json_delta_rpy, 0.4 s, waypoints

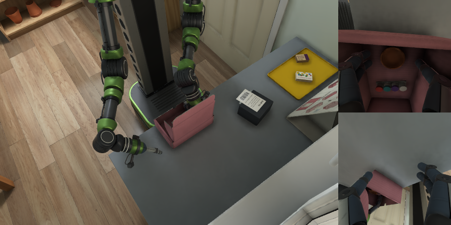R 549 -391 785, -2 35 -93, -70 -67 -24, 98, tips 0 -58 146, 12 57 147, -12 57 147. L 510 -101 745, 0 0 -100, 100 -1 0, 96, tips 0 55 145, 12 -59 146, -12 -57 146. Base. Camera 1023 -474 1845, -47 22 -86, 55 83 -9

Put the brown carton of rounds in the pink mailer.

{"right": {"position": {"x": -0.1, "y": 0.1, "z": 0.2}, "thumb": {"thumb_x": 0.0, "thumb_y": -0.3, "thumb_z": 0.0}, "index": {"index_x": 0.0, "index_y": -0.3, "index_z": -0.3}, "middle": {"middle_x": 0.0, "middle_y": -0.3, "middle_z": 0.6}}, "left": {"position": {"x": -31.5, "y": 10.7, "z": 120.5}, "rotation": {"roll": 6.1, "pitch": -0.9, "yaw": -6.1}, "grip": 0.73, "thumb": {"thumb_x": 0.0, "thumb_y": 0.8, "thumb_z": 0.1}, "index": {"index_x": 0.0, "index_y": 5.2, "index_z": 0.5}, "middle": {"middle_x": 0.0, "middle_y": 2.8, "middle_z": 0.4}}, "base": {"forward": 0.0, "left": -0.2, "turn_left": 0.0}}
